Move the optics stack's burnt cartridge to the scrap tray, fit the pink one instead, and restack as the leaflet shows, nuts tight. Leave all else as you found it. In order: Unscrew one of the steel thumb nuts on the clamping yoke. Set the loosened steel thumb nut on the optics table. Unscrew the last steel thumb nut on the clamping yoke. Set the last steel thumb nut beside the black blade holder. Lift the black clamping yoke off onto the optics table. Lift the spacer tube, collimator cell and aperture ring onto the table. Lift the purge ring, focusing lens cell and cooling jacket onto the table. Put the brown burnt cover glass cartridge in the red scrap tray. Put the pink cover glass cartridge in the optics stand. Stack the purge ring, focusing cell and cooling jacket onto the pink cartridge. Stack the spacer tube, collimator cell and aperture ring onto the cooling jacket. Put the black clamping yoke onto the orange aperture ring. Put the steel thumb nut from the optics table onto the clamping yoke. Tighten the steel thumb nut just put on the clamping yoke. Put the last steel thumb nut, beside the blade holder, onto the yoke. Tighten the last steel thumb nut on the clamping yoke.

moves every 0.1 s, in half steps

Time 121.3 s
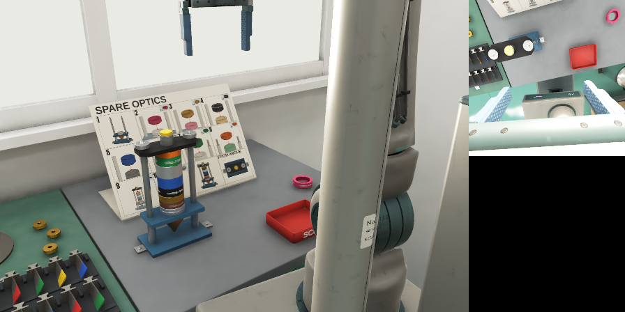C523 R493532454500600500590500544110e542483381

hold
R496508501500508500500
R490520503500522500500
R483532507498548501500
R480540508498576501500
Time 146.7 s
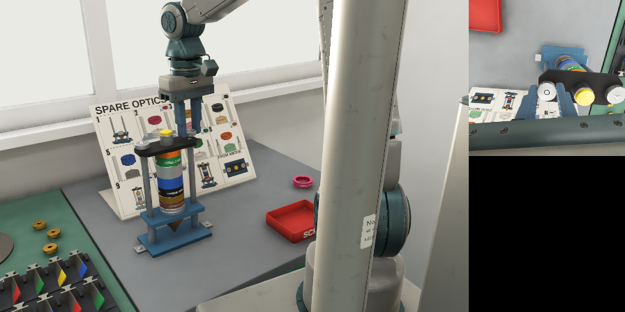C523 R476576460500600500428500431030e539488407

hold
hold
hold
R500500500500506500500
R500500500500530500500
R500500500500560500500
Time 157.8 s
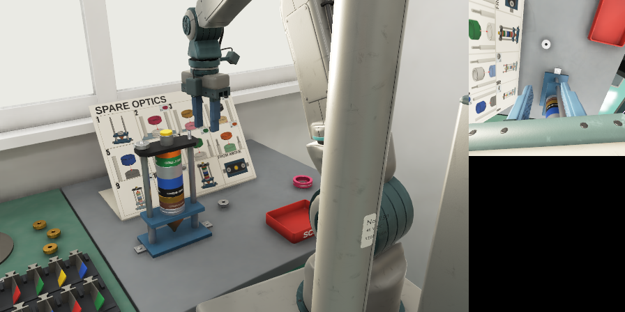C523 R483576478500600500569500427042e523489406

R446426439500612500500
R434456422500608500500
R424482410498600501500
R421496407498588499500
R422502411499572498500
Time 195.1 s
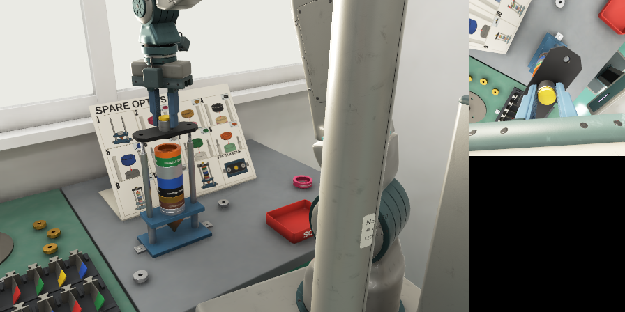C523 R465567453500600500595500468027e527486393

R528454462
R541480442
R545524434
R540566440
R532600453
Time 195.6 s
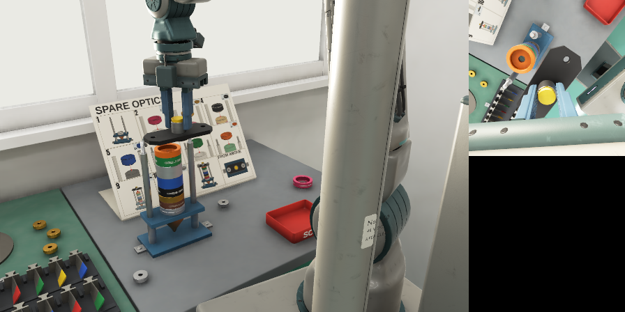C523 R475568439500600500595500468027e538483384

R524616461
R516624470
R514626477
R511626482
R510626484
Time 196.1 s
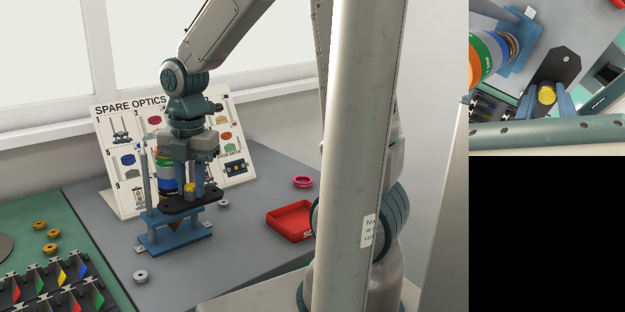C523 R479601431500600500595500468027e530485389

R505626490
R504620493
R503596497
R502570499
R500542500
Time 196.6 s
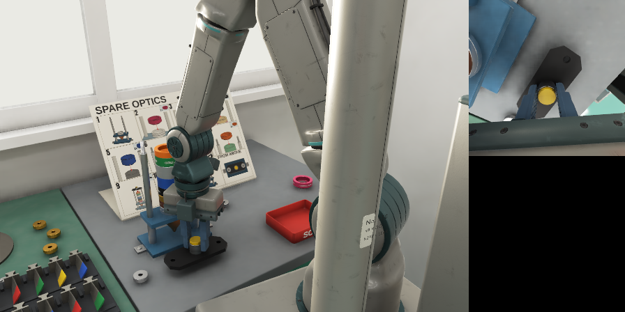C523 R480629430500600500595500468027e511492403

R500522500
R500508500
hold
hold
R500498500
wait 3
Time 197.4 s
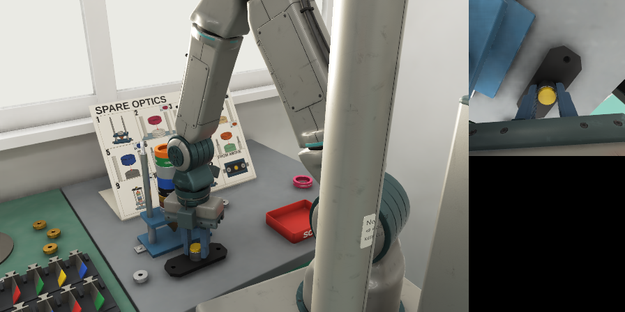C523 R480632430500600500595500468027e509494405

R500500500500500500515
hold
hold
hold
R500494500
R502480499
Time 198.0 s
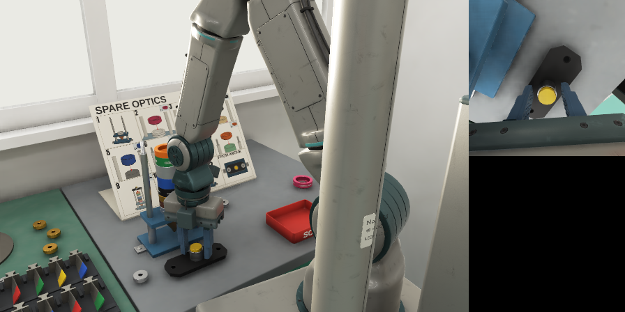C523 R480631430500600500595500468042e509494405

R501460502
R499432502
R496408507
R493388511
R490378516
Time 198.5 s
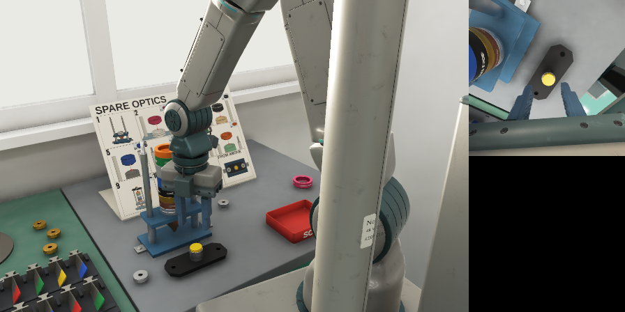C523 R479612431500600500595500468042e523487394

R487374519
R484374524
R480376529
R476386539500500500526
R467404550
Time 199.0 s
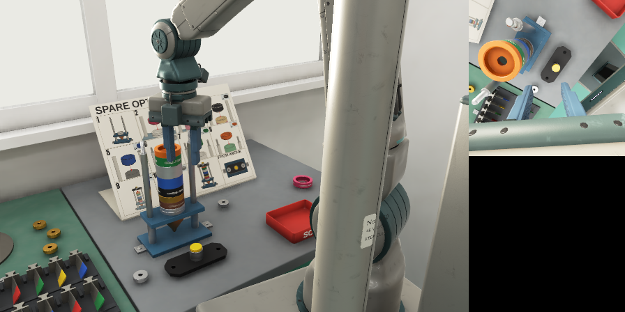C523 R475579438500600500595501468042e536484386

R460436560
R455482566
R462526560
R475560541
R487576521500500500500
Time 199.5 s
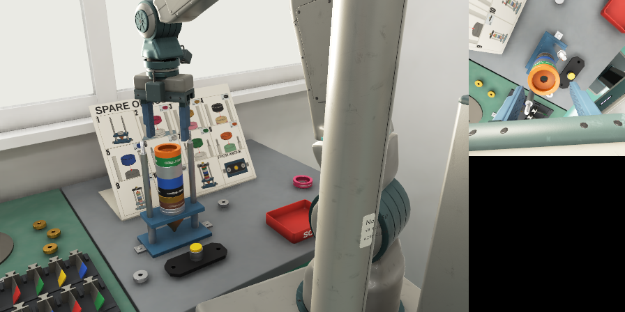C523 R466577452500600500595500468068e525487395

R495580506
R498572501
R500558500
R502540499
R502520499
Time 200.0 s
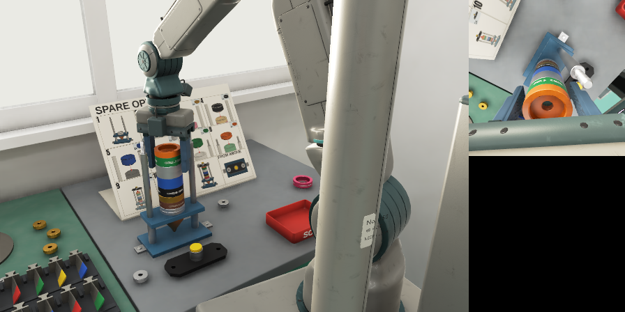C523 R465594453500600500595500468068e518489401

R499508498500500500460
R500502500500500500460
R500500500500500500490
R500500500500500500490
R500500500500500500490
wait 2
R500492500
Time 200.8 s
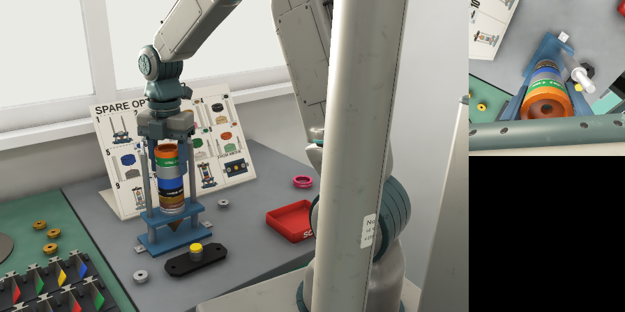C523 R465595453500600500595500468055e518489401

R500480500
R500462500
R500454500
R500456500
R500468500
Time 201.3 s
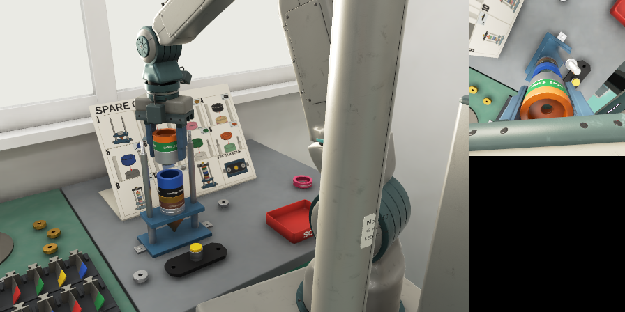C523 R465585453500600500595500468055e521488398

R500484500
hold
hold
hold
R510498486
R527502473
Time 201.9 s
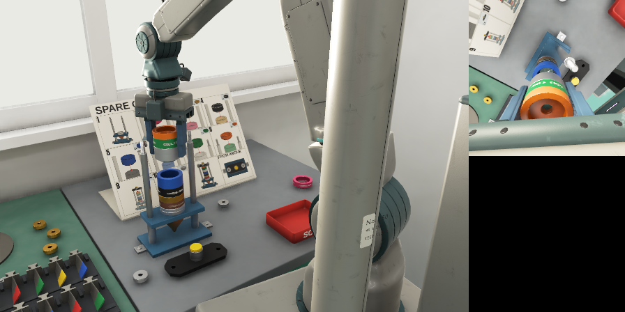C523 R466584452500600500595500468055e522487397

R556510458
R582524452
R600540471
R606556497
R603568521
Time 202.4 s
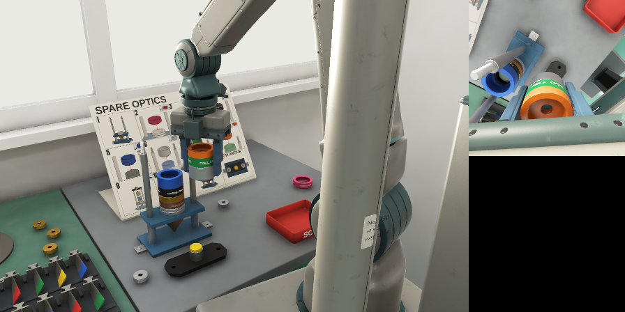C523 R487593444500600500595500468055e534484390

R593576530
R579588532
R565602526
R546612519
R529610512
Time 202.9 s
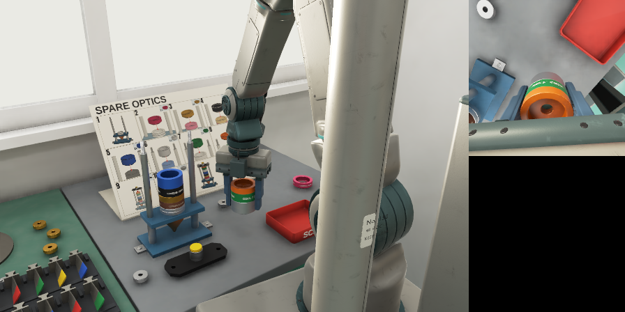C523 R506618451500600499595500468055e527488404

R514590506
R504566501
R499540498
R499522498
R500508500
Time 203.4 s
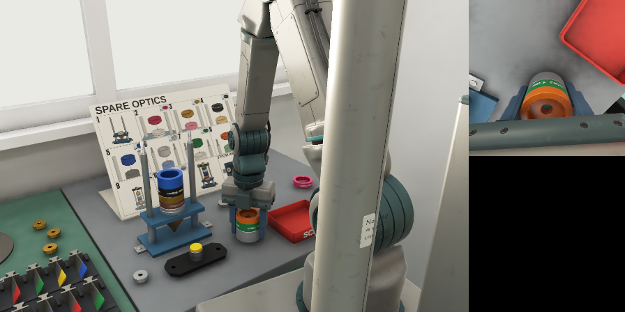C523 R508634452500600500595500468055e519495418

hold
hold
R500498500
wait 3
R500500500500500500513
hold
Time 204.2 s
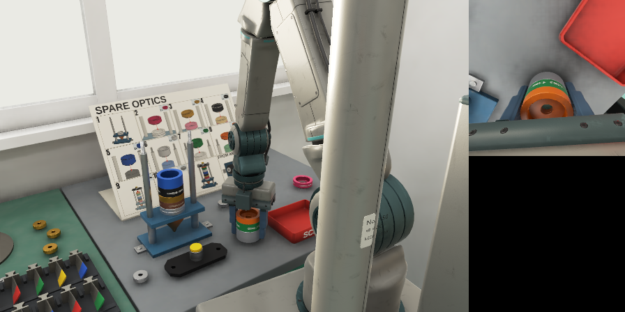C523 R508634452500600500595500468061e519495418

hold
hold
R500494500
R500482500
R500466500
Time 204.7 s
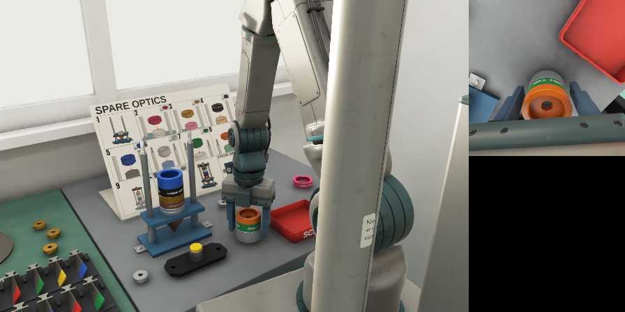C523 R508632452500600500595500468068e520495417

R500450500
R500438500
R498430499
R486422494
R464410486
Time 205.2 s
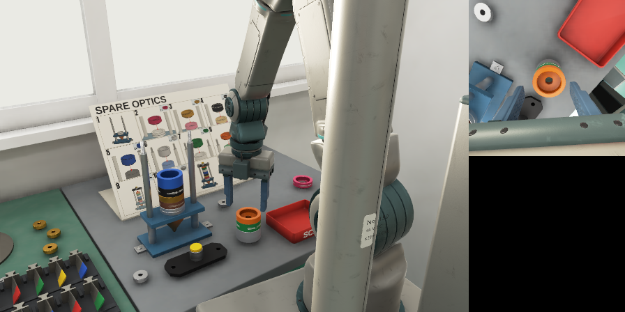C523 R506614451500600500595500468068e528487402

R440406476
R424412469
R412420466
R402426467
R401434478
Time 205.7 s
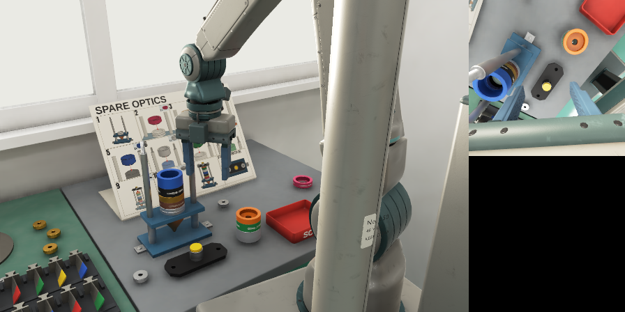C523 R484591443500600500595500468068e534484390

R405448498
R415468524
R432496546
R453526552
R474558537
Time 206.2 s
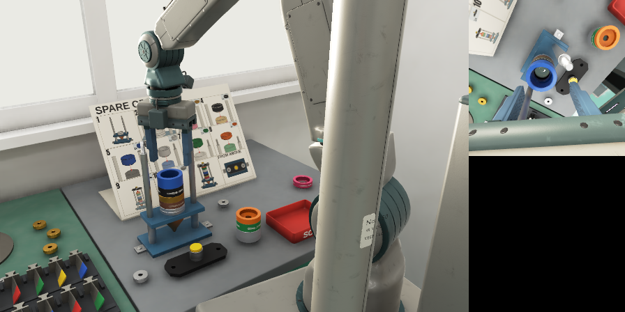C523 R466589452501600500595499468068e522488397

R489576518
R497578505
R501570502
R500556500
R500538500
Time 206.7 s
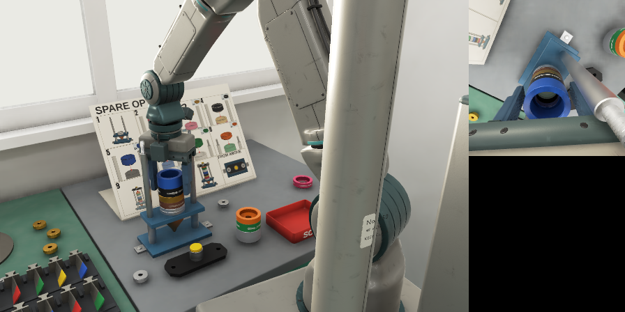C523 R465607453500600500595500468068e513492405

R500520500
R502508499500500500460
R502502499500500500460
R500500500500500500460
R500500500500500500490
R500500500501500502490
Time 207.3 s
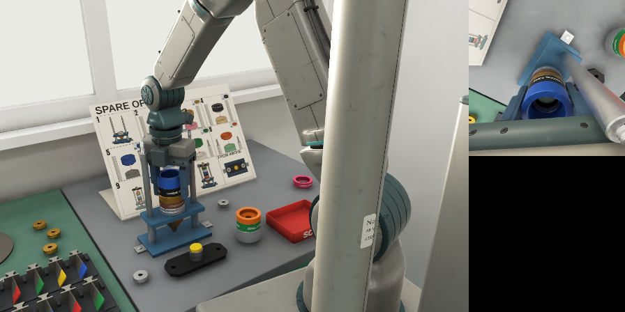C523 R465609453500600500595500468055e512493406

R500500500500500500490
R500500500500500500500
hold
hold
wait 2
R500490500
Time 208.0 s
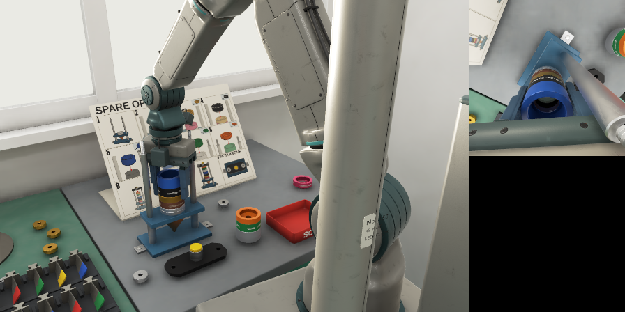C523 R465609453500600500595500468055e512493406

R500480500
R500462500
R500452500
R500454500
R500468500
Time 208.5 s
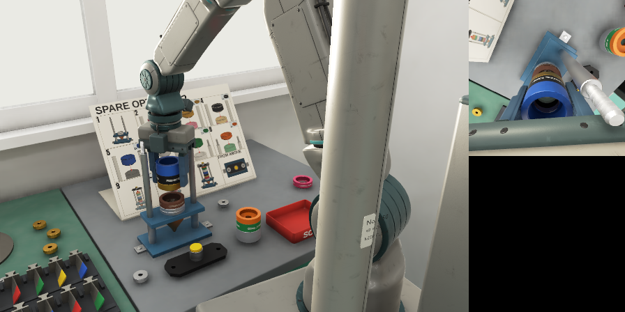C523 R465601453500600500595500468055e516491403

R500482500
hold
hold
hold
R500480500
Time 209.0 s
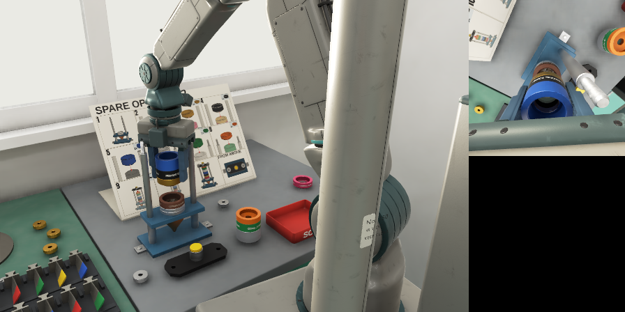C523 R465598453500600500595500468055e517490402

R500456500
R502420501
R505392503
R517378509
R533384519
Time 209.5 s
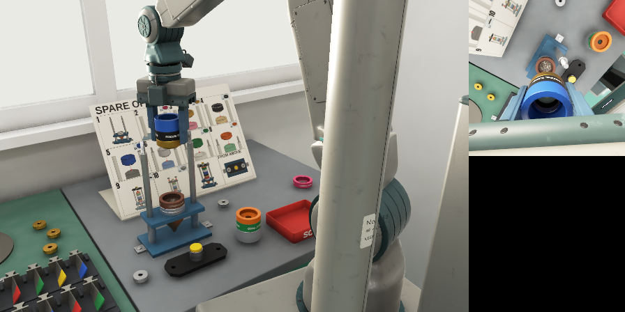C523 R467574454500600500595500468055e525487396

R557416535
R580456549
R592508555
R592552553
R579588545
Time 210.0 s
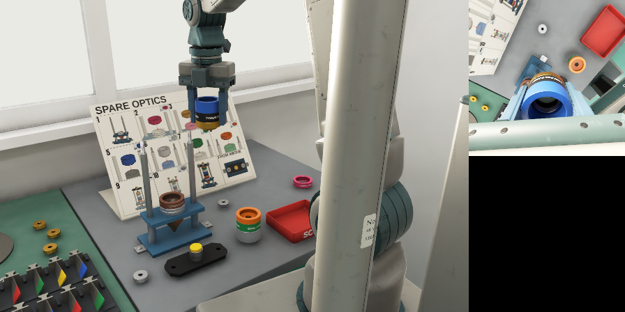C523 R489574466500600500595500468055e531485395

R564606537
R548618527
R536622520
R525626513
R517628509
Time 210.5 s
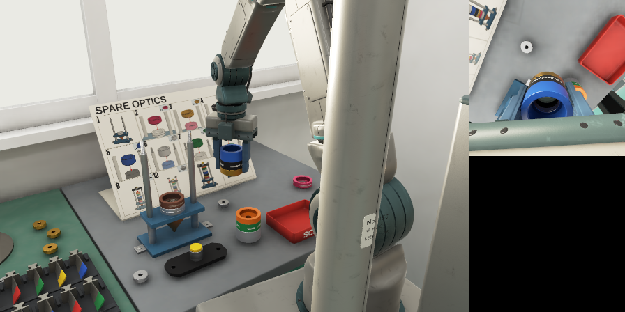C523 R499606472500600499595500468055e525490408

R509630503
R504624501
R500600500
R498574499
R498544499
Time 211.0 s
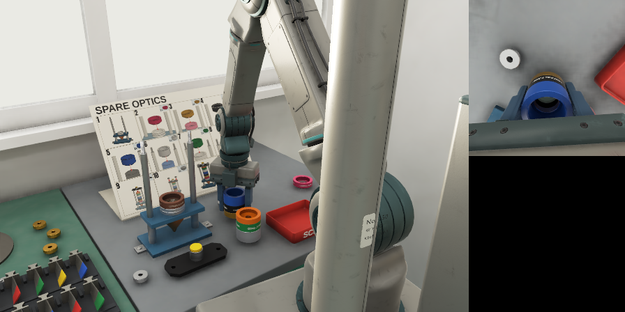C523 R500633473500600500595500468055e516501426

R499524498
R500508500
hold
hold
R500498500
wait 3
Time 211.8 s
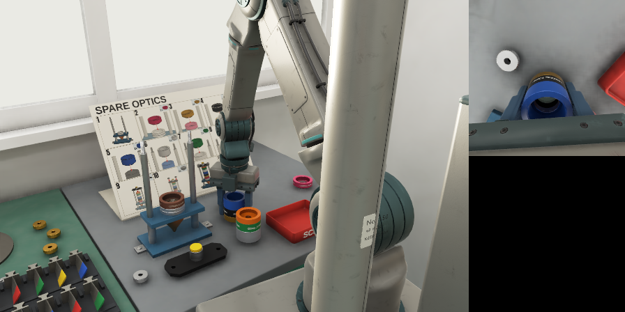C523 R500634473500600500595500468055e515502427

R500500500500500500513
hold
hold
hold
R500494500
R499480498
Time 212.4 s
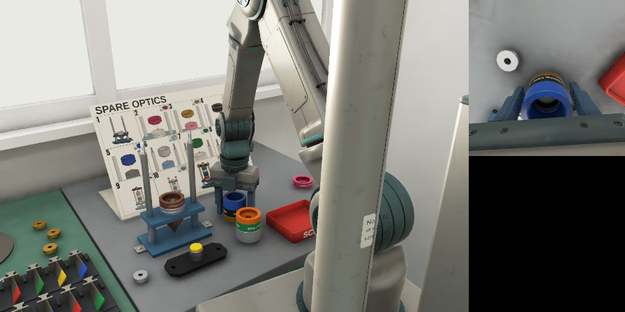C523 R500634473500600500595500468068e515502427

R499464498
R501446498
R500432500
R501418502
R500406500
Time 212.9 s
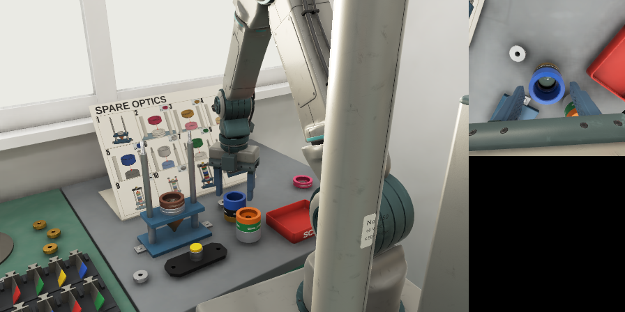C523 R500619473500600500595500468068e520495417

R499388498
R493374496
R483370493
R468380483
R446402468
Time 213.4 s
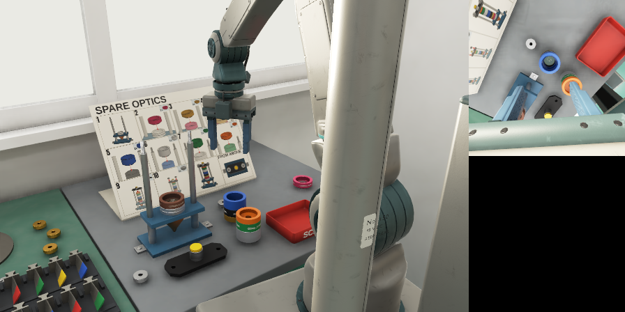C523 R497587471500600500595500468068e529487401

R421430455
R401458444
R396484440
R405516443
R424552456
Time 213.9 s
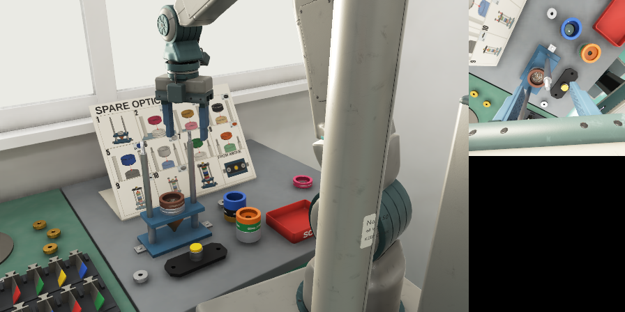C523 R473578457500600500595500468068e526486396

R447592470
R469618482
R488626493
R498612499
R502580499
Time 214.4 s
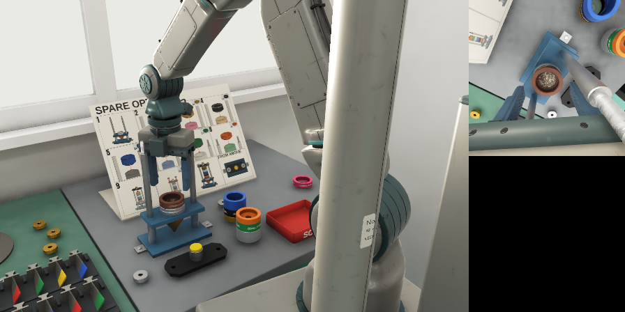C523 R465606453500600500595499468068e513492405

R502546499
R502522499
R501508502500500500460
R500502500500500500460
R500500500500500500460
